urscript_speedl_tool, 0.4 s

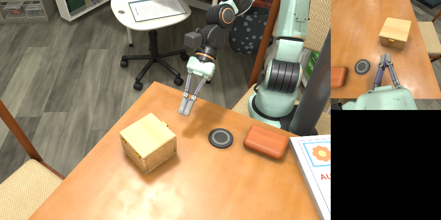R 23 454 424, -38 62 -69, -91 -14 38, 0. Camera 1252, -3 73 68, 100 4 0

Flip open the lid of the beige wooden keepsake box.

speedl(in_tool([0.002, 0.013, 0.060, 0.00, 0.00, 0.00]), a=5)
rq_move(255)
